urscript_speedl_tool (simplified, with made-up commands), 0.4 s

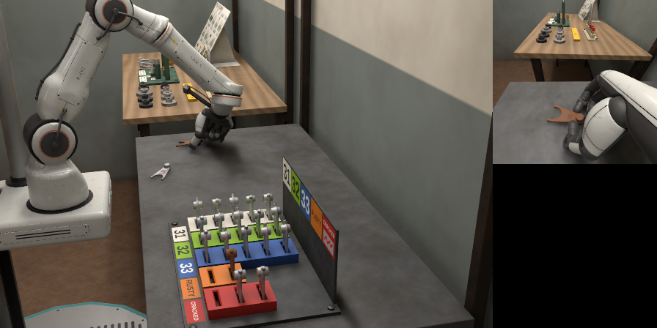R -188 664 1779, -49 87 9, 17 0 99, 8, tips 24 44 154, 25 84 156, 9 62 97, -14 57 87, -30 57 78. Base. Camera 665, -1 38 92, 100 2 0

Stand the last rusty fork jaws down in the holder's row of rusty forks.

speedl(in_tool([0.000, -0.023, -0.026, -0.04, -0.07, -0.04]), a=5)
rq_move(255)
set_thumb([0.000, 0.000, 0.000])
set_index([0.000, 0.000, 0.000])
set_middle([0.000, 0.000, -0.015])
set_ring([-0.001, 0.002, -0.009])
set_little([-0.002, 0.004, -0.011])
set_base([0.000, 0.000, 0.000])
